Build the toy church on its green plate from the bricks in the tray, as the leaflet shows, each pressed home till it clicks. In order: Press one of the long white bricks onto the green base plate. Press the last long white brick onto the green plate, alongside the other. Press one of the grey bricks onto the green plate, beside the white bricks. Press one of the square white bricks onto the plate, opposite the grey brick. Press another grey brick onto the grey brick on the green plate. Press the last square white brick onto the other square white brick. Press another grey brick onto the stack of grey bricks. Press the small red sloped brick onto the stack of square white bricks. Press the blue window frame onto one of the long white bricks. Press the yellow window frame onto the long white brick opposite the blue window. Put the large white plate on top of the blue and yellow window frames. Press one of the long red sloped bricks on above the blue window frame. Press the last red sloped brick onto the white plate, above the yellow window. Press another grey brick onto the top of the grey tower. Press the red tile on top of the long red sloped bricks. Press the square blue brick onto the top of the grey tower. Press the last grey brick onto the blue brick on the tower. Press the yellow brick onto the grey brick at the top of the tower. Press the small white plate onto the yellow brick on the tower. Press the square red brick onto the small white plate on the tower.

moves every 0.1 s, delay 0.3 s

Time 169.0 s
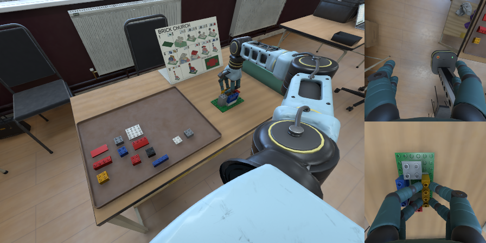C549 R557617408499600504445496583008t519489629i519513630m481513630r481489630e577551333 L376556237500600500572500569112t519566631i519434631m481434631r481566631e392527166 E456550

R500506499
R500507499499500500500
R500509499
R500509499
R500508499
hold
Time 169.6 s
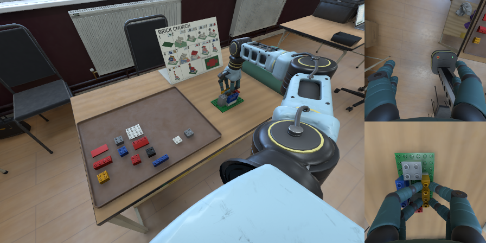C549 R557618409499600504445496583008t519489629i519513630m481513630r481489630e576551334 L376556237500600500572500569112t519566631i519434631m481434631r481566631e393527167 E456550

Rt500527483i500459468m500459469
hold
hold
R500505499t500514493i500476487m500476487r500523487
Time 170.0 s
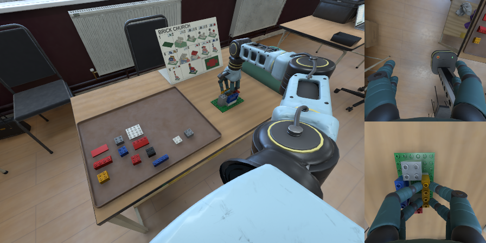C549 R557618409499600504445496583008t519489629i519513630m481513630r481489630e576551334 L376557237500600500572500569112t519566631i519434631m481434631r481566631e393527167 E456550

R500503499t500499500i500499500m500499500r500499500
R500502499t500498500i500502500m500502500r500498500
R500500499t500496500i500504500m500504500r500496500
Rt500494500i500505500m500505500r500493500
Rt500493501i500506500m500506500r500492500
